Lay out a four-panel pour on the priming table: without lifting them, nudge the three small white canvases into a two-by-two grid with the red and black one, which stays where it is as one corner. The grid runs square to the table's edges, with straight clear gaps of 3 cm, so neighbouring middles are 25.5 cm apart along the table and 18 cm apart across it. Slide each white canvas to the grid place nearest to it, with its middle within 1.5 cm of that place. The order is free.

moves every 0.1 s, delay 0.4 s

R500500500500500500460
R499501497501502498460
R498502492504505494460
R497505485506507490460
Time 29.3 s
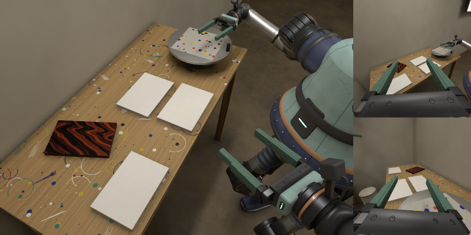C549 R535654491428507430431511572080e626663483 L536608326446517582584502555080e612654267

R496509480507508487460
R496513479507509486460e520494490
R496516478507510486460e515499488
R496518480507510487500e510503488
R497521482508510487500e507504489
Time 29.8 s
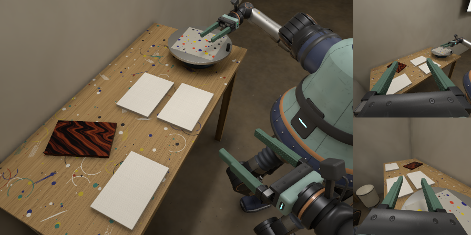C549 R534656486424522438440514579041e633661480 L536608326446517582584502555080e612654267

R498523484508509486500e506501493
R498524486507509486500e504499496
R499526488507510486500e500503496
R499527489508510486500e498504498
R499528492508510486500
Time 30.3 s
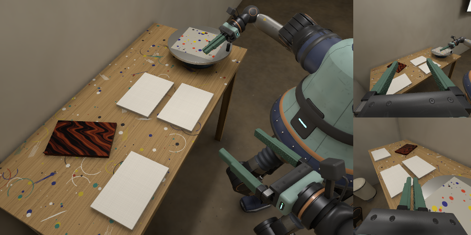C549 R532666475424549457459514590000e639661475 L536608326446517582584502555080e612654267

R500529494508510486500
R501528497508509487500
R500526499508509487500
R501521500507509488500
R502516499506508490500
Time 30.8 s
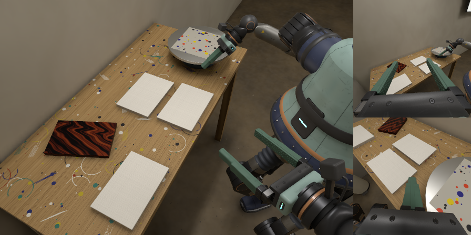C549 R532681469434573479479509597000e638662475 L536608326446517582584502555080e612654267

R502509499503505493500
R501504500
hold
hold
R500501500
